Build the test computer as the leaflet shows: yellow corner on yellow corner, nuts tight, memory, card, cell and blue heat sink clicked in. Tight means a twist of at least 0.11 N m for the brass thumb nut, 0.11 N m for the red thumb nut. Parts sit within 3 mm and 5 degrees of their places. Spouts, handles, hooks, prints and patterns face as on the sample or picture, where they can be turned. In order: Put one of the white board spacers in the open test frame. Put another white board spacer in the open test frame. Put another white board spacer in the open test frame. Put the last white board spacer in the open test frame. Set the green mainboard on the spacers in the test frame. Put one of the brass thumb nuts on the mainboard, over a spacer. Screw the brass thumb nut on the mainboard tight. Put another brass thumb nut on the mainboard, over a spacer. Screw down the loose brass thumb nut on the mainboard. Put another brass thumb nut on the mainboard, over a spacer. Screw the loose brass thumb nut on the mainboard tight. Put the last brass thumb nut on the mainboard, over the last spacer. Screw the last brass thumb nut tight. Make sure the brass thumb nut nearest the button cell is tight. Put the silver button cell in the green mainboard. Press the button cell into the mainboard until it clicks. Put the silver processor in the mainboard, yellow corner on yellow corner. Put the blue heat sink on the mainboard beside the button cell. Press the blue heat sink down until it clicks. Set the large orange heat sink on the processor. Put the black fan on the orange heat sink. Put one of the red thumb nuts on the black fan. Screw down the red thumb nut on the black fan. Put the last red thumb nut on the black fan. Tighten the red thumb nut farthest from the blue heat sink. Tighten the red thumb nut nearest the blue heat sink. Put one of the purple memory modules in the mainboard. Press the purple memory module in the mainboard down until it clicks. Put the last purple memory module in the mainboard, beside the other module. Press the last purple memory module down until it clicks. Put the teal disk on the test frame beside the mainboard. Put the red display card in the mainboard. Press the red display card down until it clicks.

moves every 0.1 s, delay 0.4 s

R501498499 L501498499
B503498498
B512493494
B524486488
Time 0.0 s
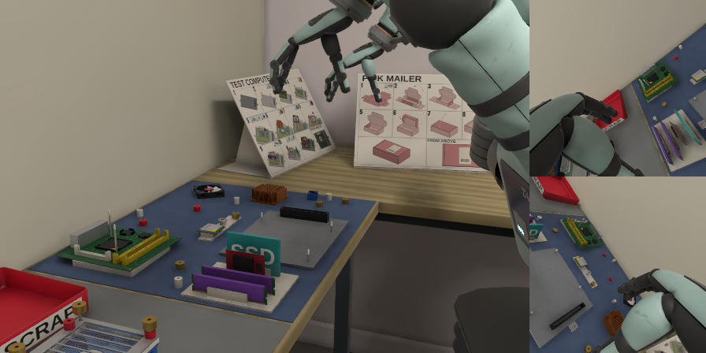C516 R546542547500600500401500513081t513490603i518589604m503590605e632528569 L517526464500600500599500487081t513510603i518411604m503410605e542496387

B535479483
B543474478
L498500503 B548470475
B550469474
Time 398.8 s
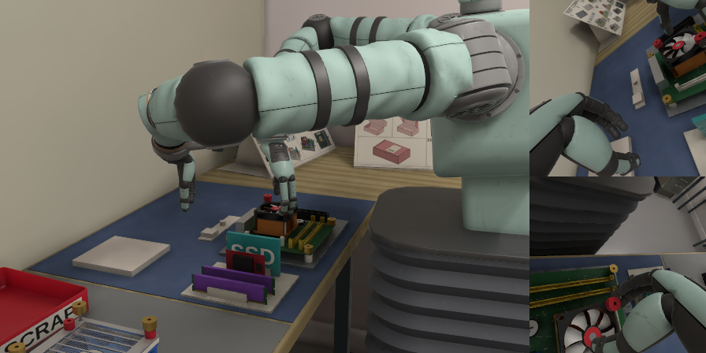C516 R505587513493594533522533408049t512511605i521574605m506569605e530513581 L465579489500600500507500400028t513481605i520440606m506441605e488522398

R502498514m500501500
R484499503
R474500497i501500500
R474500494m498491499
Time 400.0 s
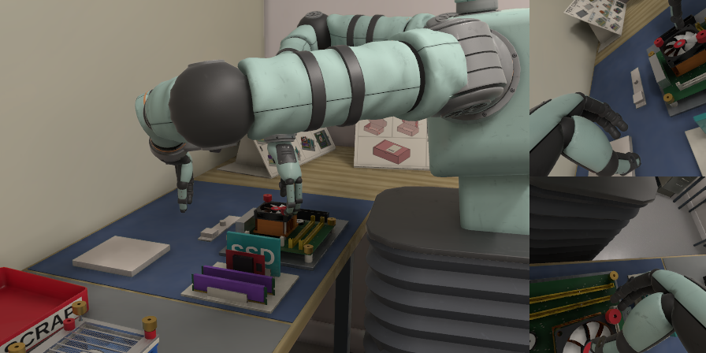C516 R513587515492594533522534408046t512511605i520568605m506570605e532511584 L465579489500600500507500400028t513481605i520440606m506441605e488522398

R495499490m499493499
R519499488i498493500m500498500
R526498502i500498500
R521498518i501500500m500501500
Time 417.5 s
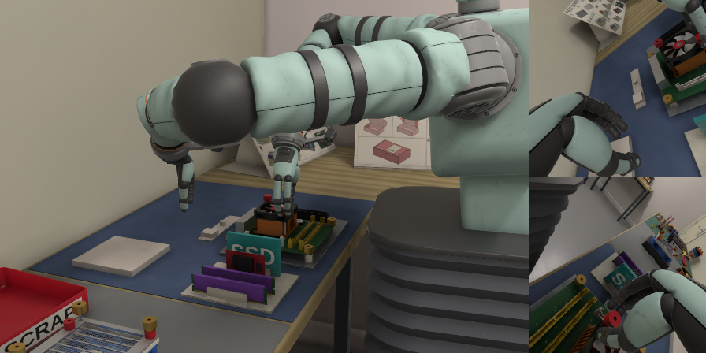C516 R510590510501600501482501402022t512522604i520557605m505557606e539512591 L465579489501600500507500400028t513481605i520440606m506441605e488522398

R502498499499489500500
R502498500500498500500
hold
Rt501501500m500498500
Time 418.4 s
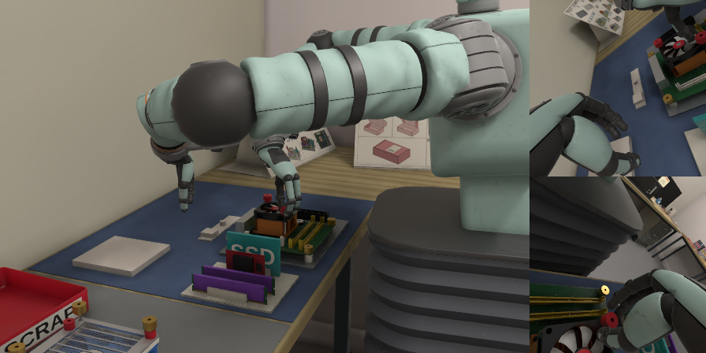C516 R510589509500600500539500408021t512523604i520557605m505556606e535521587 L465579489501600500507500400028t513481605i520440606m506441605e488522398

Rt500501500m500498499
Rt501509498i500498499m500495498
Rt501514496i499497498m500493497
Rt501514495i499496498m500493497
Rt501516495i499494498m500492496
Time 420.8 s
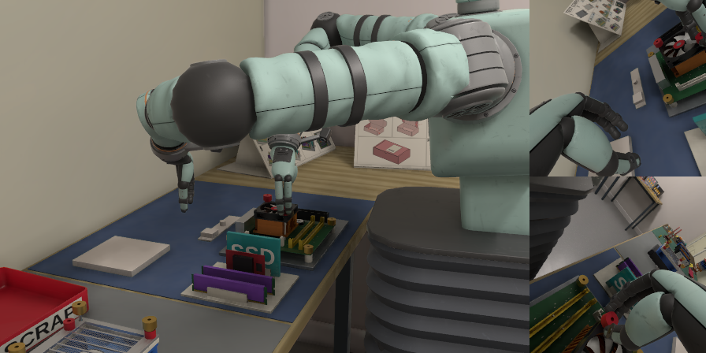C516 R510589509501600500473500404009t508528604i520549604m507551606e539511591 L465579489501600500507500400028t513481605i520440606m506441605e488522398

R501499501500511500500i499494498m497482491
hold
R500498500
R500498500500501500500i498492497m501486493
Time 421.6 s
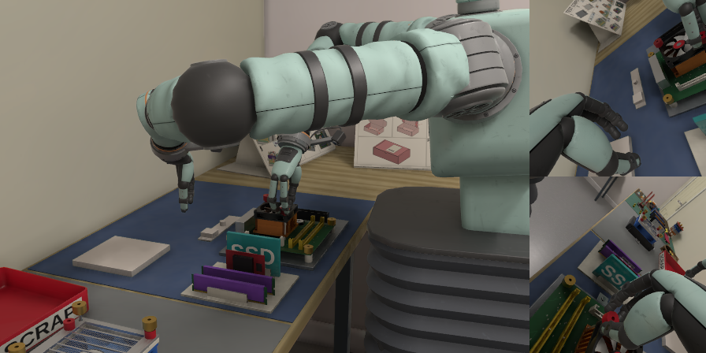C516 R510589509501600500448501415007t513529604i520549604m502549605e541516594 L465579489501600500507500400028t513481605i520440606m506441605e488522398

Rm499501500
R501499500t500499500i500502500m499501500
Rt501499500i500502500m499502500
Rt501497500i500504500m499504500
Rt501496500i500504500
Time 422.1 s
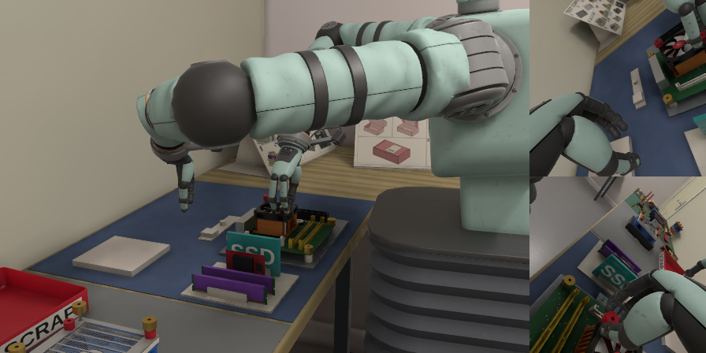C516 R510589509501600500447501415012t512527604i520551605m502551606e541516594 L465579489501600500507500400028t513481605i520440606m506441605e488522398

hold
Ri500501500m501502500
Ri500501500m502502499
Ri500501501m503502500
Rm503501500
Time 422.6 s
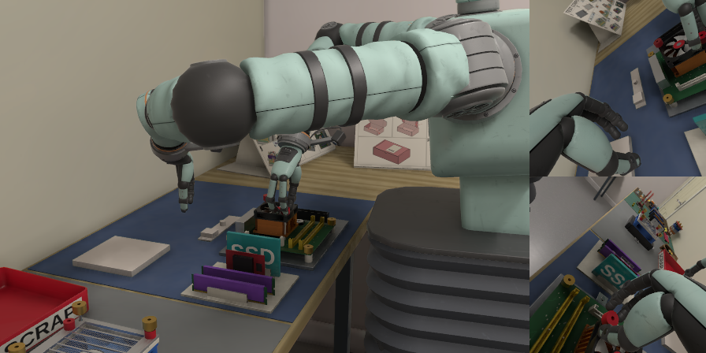C516 R510589509501600500447501415018t513524604i520555605m501554606e541517594 L465579489501600500507500400028t513481605i520440606m506441605e488522398

R502499499500490500500
R502499499500476500500
R500499500500470500500m501500500
R498498500500467500500e493500493
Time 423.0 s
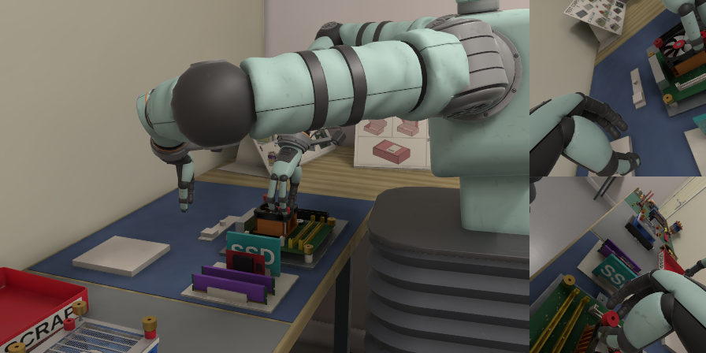C516 R510590509501600500449501414021t513523604i521556605m504556605e541517594 L465579489501600500507500400028t513481605i520440606m506441605e488522398

R500498500500463500500
R503498500499460500500
R502498499499461500500
R502498499499475500500
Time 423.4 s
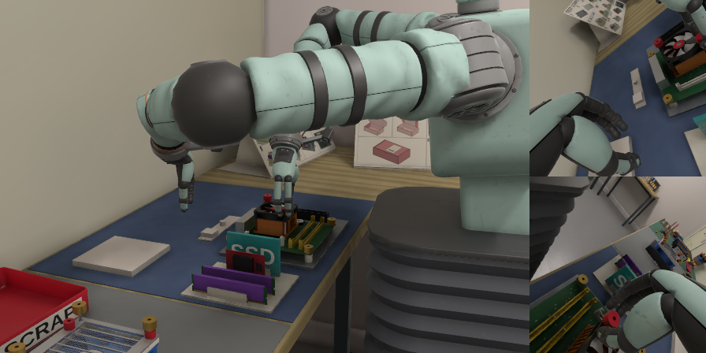C516 R509590509501600502494502400021t513522604i520556606m505556605e537510590 L465579489501600500507500400028t513481605i520440606m506441605e488522398

R502498499499491500500
hold
hold
hold
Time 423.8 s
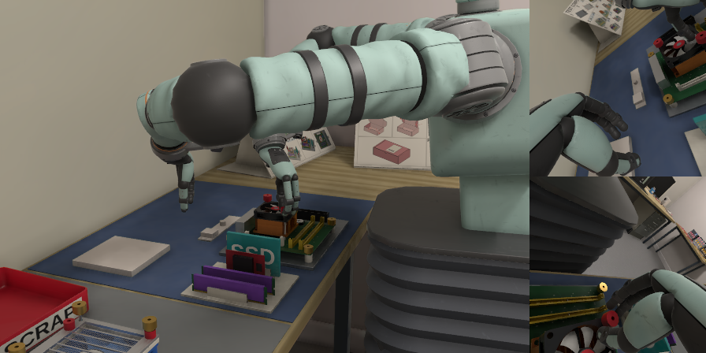C516 R510589509501600500538500408021t513522604i520556606m505556605e535519587 L465579489501600500507500400028t513481605i520440606m506441605e488522398

hold
Rt500503501i500494500m500495500
hold
R501499500t500504501i499494500m500495500
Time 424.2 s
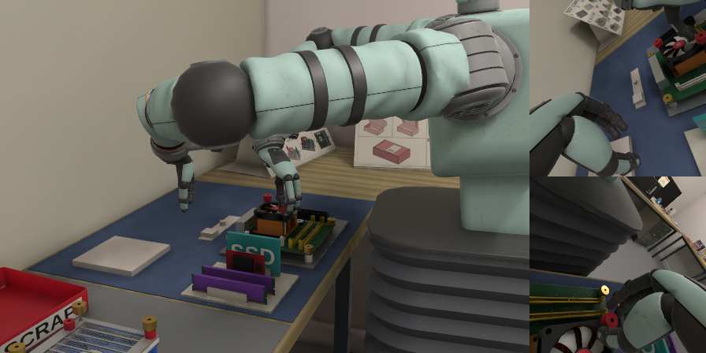C516 R510589509500600500539500408021t513522604i520556606m505556605e535519587 L465579489501600500507500400028t513481605i520440606m506441605e488522398

Rt500505500i499496500m500495500
Rt500503499i499498499m500498499
Rt501510497i499495498m500496498
Rt501516494i499492497m500493496
Rt502519493i499491497m499491496
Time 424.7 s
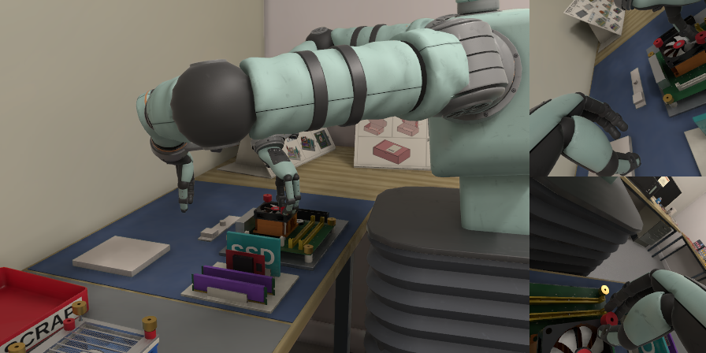C516 R510589509500600500539500408014t513525605i520551606m505552606e534520587 L465579489501600500507500400028t513481605i520440606m506441605e488522398

Ri498491497
Ri498491497m499491496
hold
Rt502517494m500492497
hold
R501498499500503500500
R501498500501509500500
R501498500501514500500t502518493m500492496
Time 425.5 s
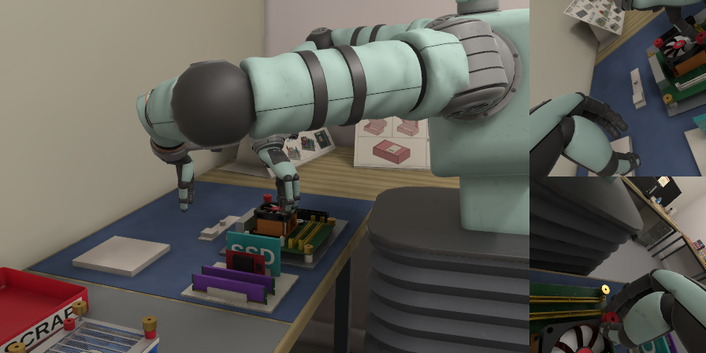C516 R510589509501600500539500408009t513528604i520549605m504550605e535520587 L465579489501600500507500400028t513481605i520440606m506441605e488522398

R501498500500515500500t502517494m500492496
R501499500500515500500e504492505
R501499500500516500500
R501498500500516500500t505518494m500491496
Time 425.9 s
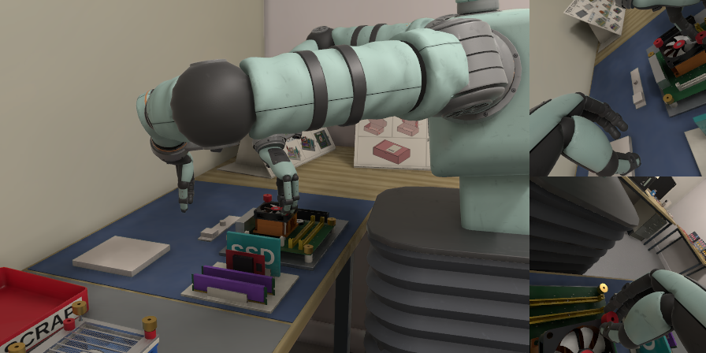C516 R510589509501600501528500404009t512528604i520548605m505550605e536518588 L465579489501600500507500400028t513481605i520440606m506441605e488522398

R500498500500516500500t506519493i498491496m500490495
R500499500500515500500t508521491i498490496m500488494
R500499500501515501500t509523490i497489495m499487493
R500498500501516501500m499486493e497481495
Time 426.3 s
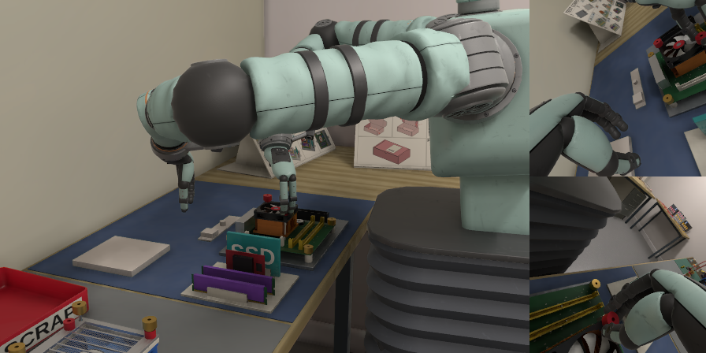C516 R510589509501600500504500400009t509528604i520548605m505551605e537514590 L465579489501600500507500400028t513481605i520440606m506441605e488522398

R500498500500516500500
R500499500500516500500t511523490
R500499501500516500500
R500498501501516500500
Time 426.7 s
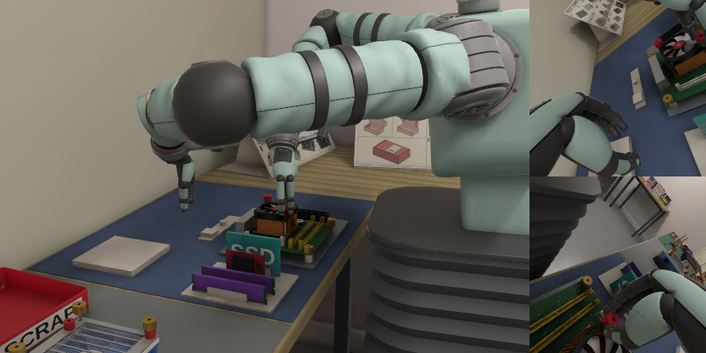C516 R510589509501600501480501402008t508529604i520547605m505551605e537507589 L465579489500600500507500400028t513481605i520440606m506441605e488522398

R499498501501516500500
R498499502500513501500t501520492m499483492
Rt496516493i499492497m499486494
R499499504501502501500i499490496
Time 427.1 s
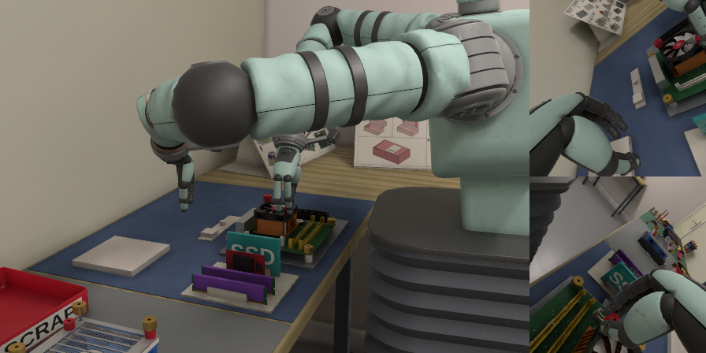C516 R511589509502600500458501409005t516531603i519545604m506552605e539510591 L465579489500600500507500400028t513481605i520440606m506441605e488522398

Rt495509496i499491497
Rt494506497i499492497m498489495
Rt494504498i498493497m498490496
Rt493496502i499499499m499496498
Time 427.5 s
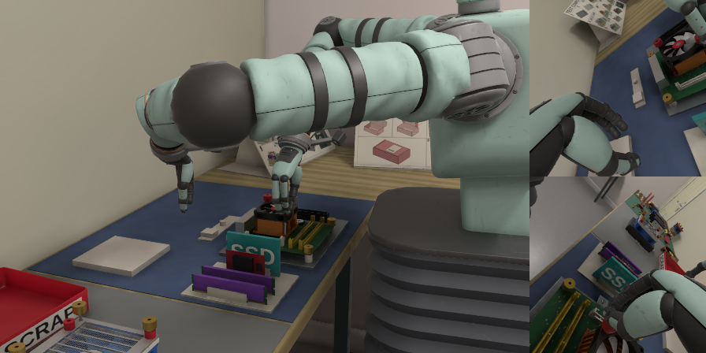C516 R510589508501600500448500415000t521542600i520545604m507549605e540514593 L465579489501600500507500400028t513481605i520440606m506441605e488522398

Rt492485504i500507500m499504499
Rt491480505i500509500m500507500
Rt491480505m499507500
Rt489479504
Rt489482502m500502500
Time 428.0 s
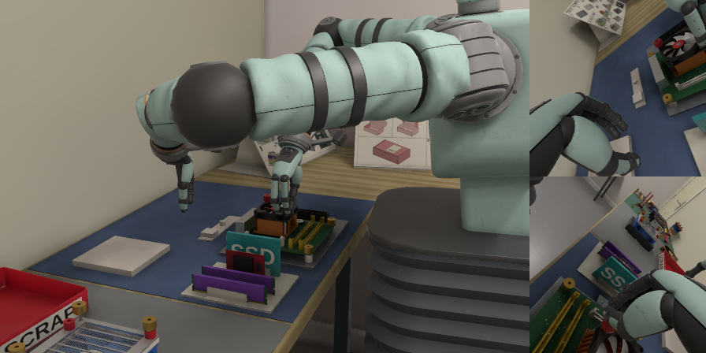C516 R510589508501600500447500415000t521541600i520549605m506551605e540514593 L465579489501600500507500400028t513481605i520440606m506441605e488522398

Rt496493500
Rt501501500m500499500
R502498499500500500500t502505500
R502499500500495500500
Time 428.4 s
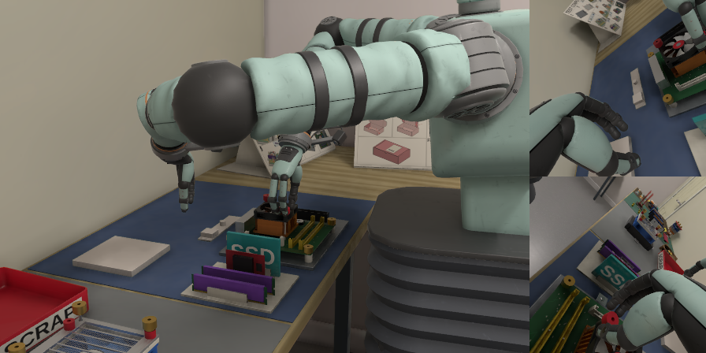C516 R510589510501600500447501415026t510518605i520556605m505557605e540514593 L465580489501600500507500400028t513481605i520440606m506441605e488522398

R502499500500485499500t501503500
R501499499500477499500t501501500e484461479
R499499500500475500500e486470480
R498498500501473501500e497506498
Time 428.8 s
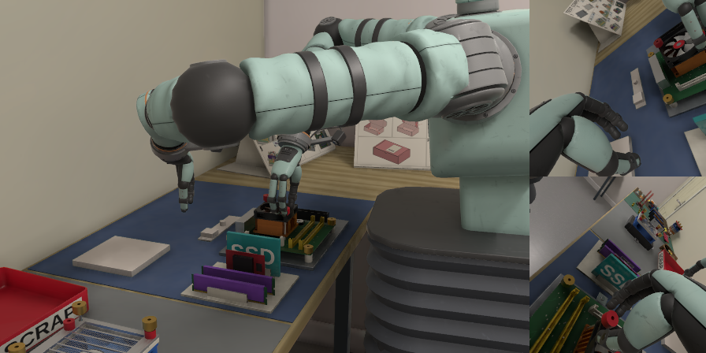C516 R510589510501600500450501413023t512521605i520556605m505557605e540513593 L465579489500600500507500400028t513481605i520440606m506441605e488522398

R501498499500469501500
R503499500499465500500
R502499501499462500500
R502498500499469499500
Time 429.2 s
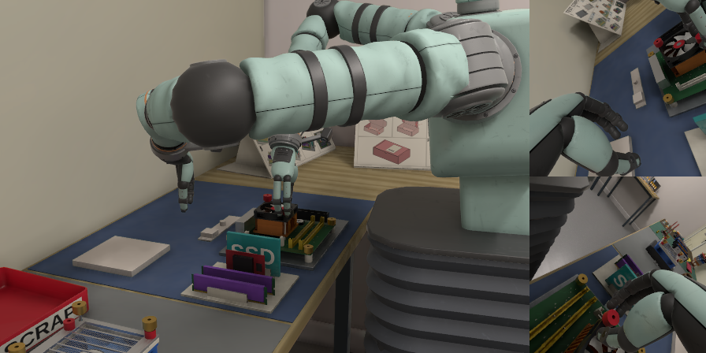C516 R509589510501600502485502401022t512522605i520556605m505557605e536505587 L465579489501600500507500400028t513481605i520440606m506441605e488522398

R501498498499485499500
R501498499500496500500
R502498500
hold
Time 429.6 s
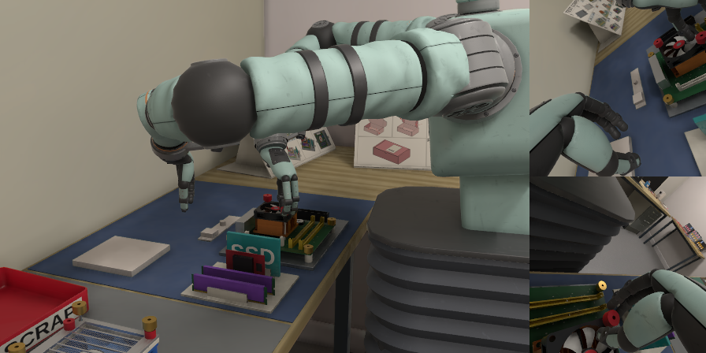C516 R510589510501600500536500407022t513522605i520556605m505557605e534517587 L465579489501600500507500400028t513481605i520440606m506441605e488522398

hold
Rt500503500i500498500m500497500
Rt500505500i500496500m500495500
Rt500505500m500495500
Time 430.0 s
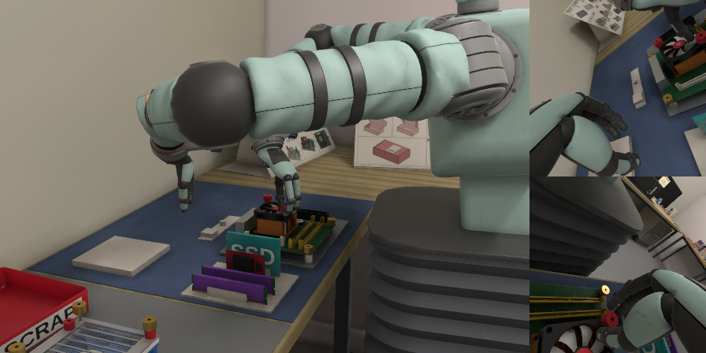C516 R510589509501600500540500408022t513522605i520556605m505557605e534518586 L465579489500600500507500400028t513481605i520440606m506441605e488522398

Rt500505500i500496500m500495500
Rt500505500i500496500m500499500
Rt500501499m500499499
Rt501508497i500498499m500496498
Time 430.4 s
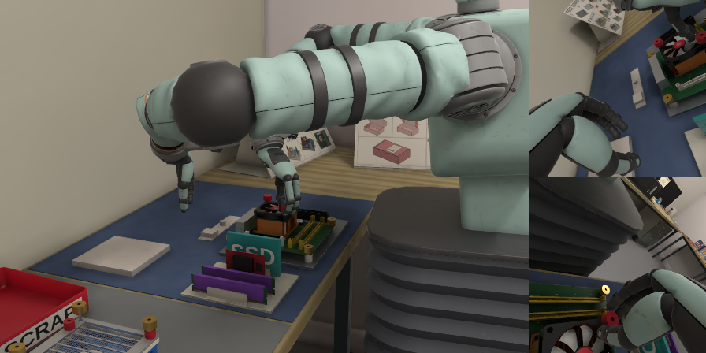C516 R510589509501600500540500408014t513526605i520553605m505553606e534518586 L465579489501600500507500400028t513481605i520440606m506441605e488522398

Rt501515495i499495498m500492497
Rm500492497
hold
Rm499492497
hold
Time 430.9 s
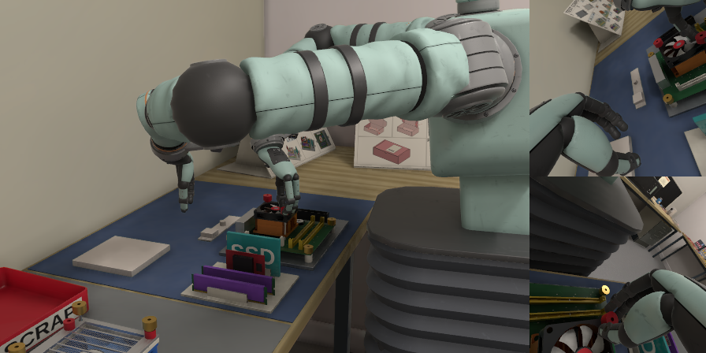C516 R510589510501600500540500408010t513528604i520550605m505552605e534518586 L465579489501600500507500400028t513481605i520440606m506441605e488522398

hold
R501499500500507500500e501495502
R501499500500514500500
R502499500500516500500
R502498500500516500500
R501498499500516501500
R501499499501516501500
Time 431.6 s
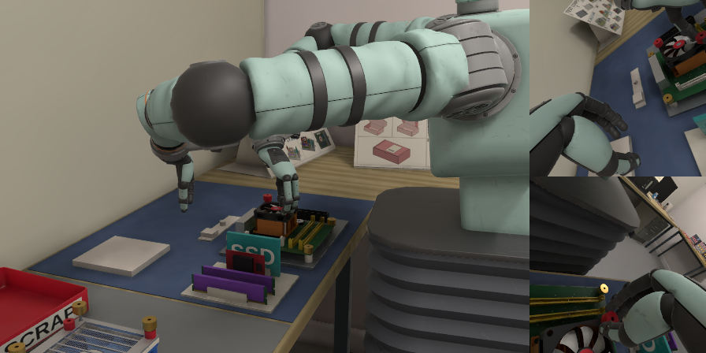C516 R510589510501600500529500404009t512529604i520550605m504551605e535516587 L465579489501600500507500400028t513481605i520440606m506441605e488522398

R501499500501516500500t504515495i499495498
R501499500500516500500t505515494m500491496
R500499500500516500500t506517493i499494497m500490495e497480493
R500499500500516500500t507518493i498493498m500489495
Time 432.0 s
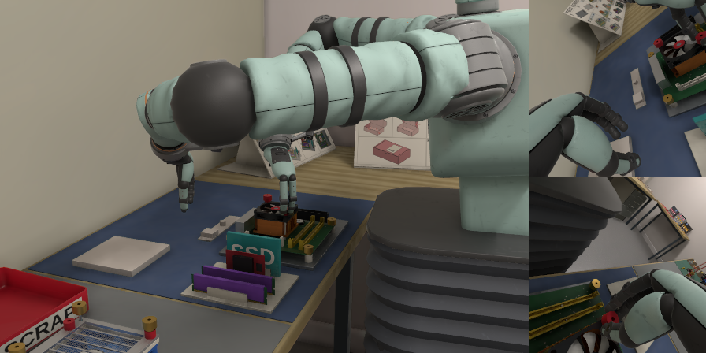C516 R510589510501600500505500400009t510529604i520550605m504551605e536511589 L465579489501600500507500400028t513481605i520440606m506441605e488522398

R501499500500516500500t508518493e495479488
R501499499501516500500
R501499499501516500500t509518493
R500498500500516500500
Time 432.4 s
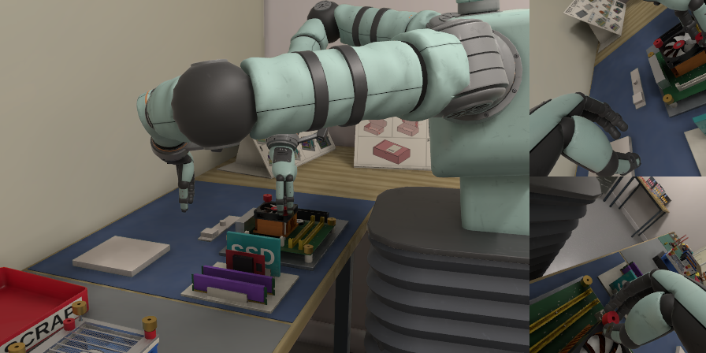C516 R510589510501600500481500402008t509530603i520549604m505552605e535502586 L465579489500600500507500400028t513481605i520440606m506441605e488522398

R500498501500511500500t512519493m500488494
hold
Rt511518493i498491496m500490495
hold
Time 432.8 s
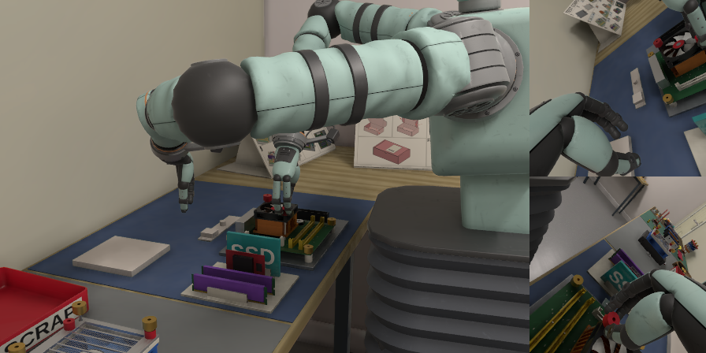C516 R510589509501600500458501409009t507529603i520549605m505551605e537505589 L465579489501600500507500400028t513481605i520440606m506441605e488522398

Rt509514496i498492497m499493497
Rt503505499i499497500m500498499
Rt500499500i500501500m500501500
Rt500499500i500501500
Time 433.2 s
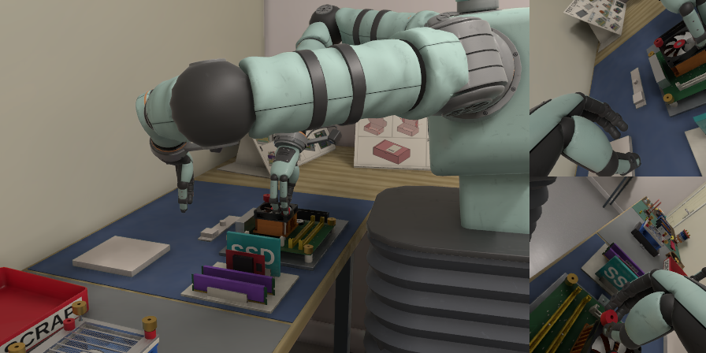C516 R510589510501600500455501411009t509529604i520551605m505550605e538507590 L465579489501600500507500400028t513481605i520440606m506441605e488522398

Rt501498500i500502500m500502500
Rt501498500i500502500m500502500
Rt502495500i500505500m500504500
Rt503495500i500504500m500504499
Rt503496500i500502500m500504499
Rt503498501m500501500
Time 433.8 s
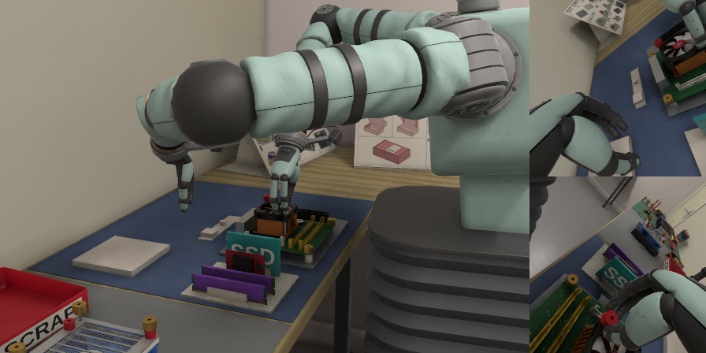C516 R510589510501600500455501411014t508527604i520553606m505553606e538507590 L465579489501600500507500400028t513481605i520440606m506441605e488522398

hold
hold
Rt501500500
hold
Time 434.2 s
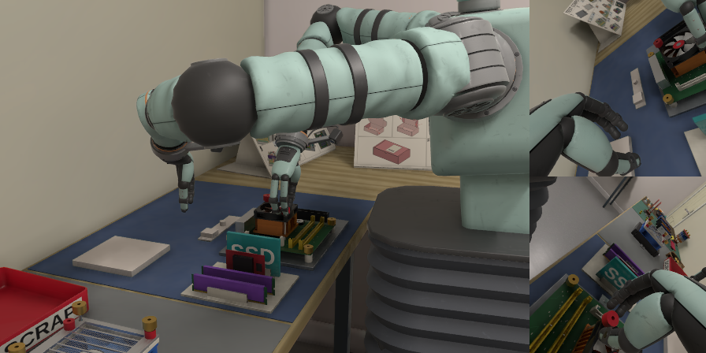C516 R510589510501600501455501411022t512522605i520557605m505557605e538507590 L465579489501600500507500400028t513481605i520440606m506441605e488522398

hold
R501492500500499501500t500497500i500503500m500503500
R500485502502498500500
R498481510506493499500
R493480519510487499500
R488484525513484498500
R487489528515482497500
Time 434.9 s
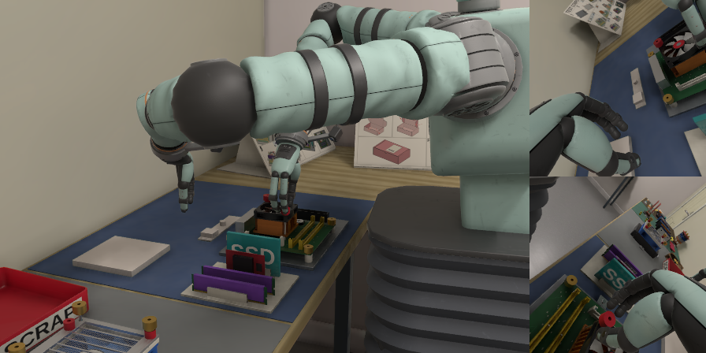C516 R510585511501600503458503409027t512520605i520559605m505559605e538503589 L465579489501600500507500400028t513481605i520440606m506441605e488522398

R489496529514482496500
R490502528512484495500
R493508520509489496500
R498510510506494498500
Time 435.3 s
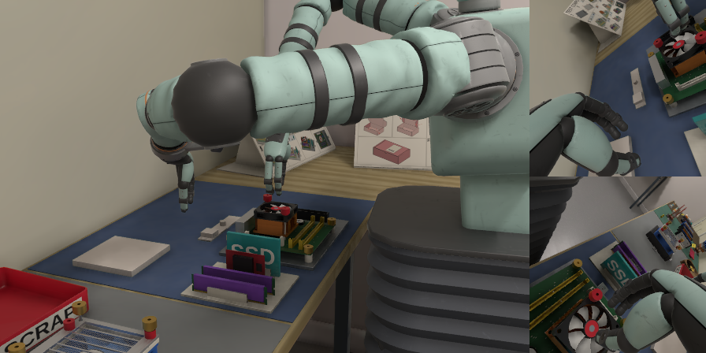C516 R505580521501598521478520405028t512519605i520559605m505560605e538488584 L465579489501600500507500400028t513481605i520440606m506441605e488522398

R500506503
hold
R501499499500500500500
hold
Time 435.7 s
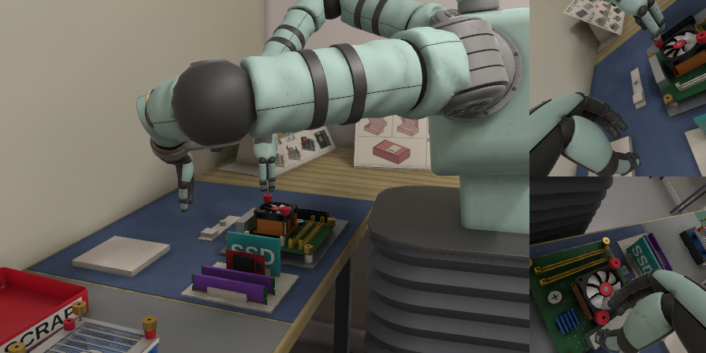C516 R501583531502594534497534406028t512519605i520559605m505560605e537492584 L465579489501600500507500400028t513481605i520440606m506441605e488522398

hold
R502504500t500498500i500502500m500502500
R504509502t500492500i500508500m500507500
R512506508t500491500i500509500m500508500
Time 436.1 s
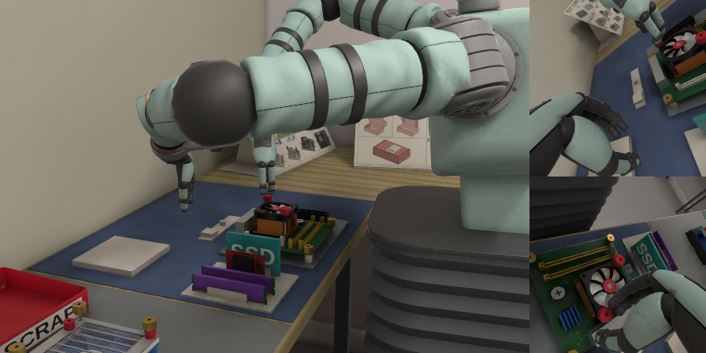C516 R501584530502594534497534406028t512519605i520559605m505560605e536493584 L465579489500600500507500400028t513481605i520440606m506441605e488522398

R518501513m500507500
R505499511i500503500m501502500
R486499506e496506498
R476500503m500495499e491508493
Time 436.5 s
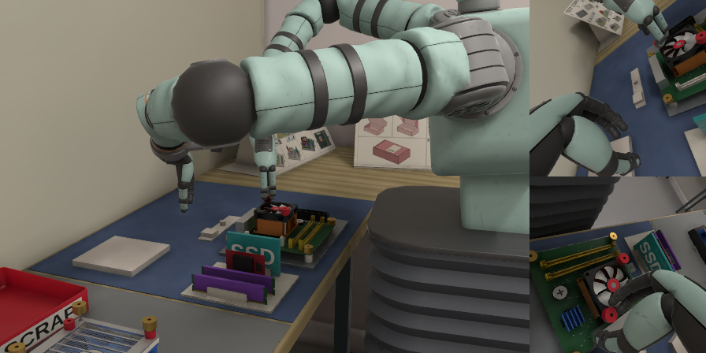C516 R503586532502594534497534406040t512514605i520565606m505567606e537494585 L465579489501600500507500400028t513481605i520440606m506441605e488522398

R475500501m498491499e491509493
R492499491m498491499e493500492
R513500484i496492500m499498500e495492491
R524498496500500501500e504490501
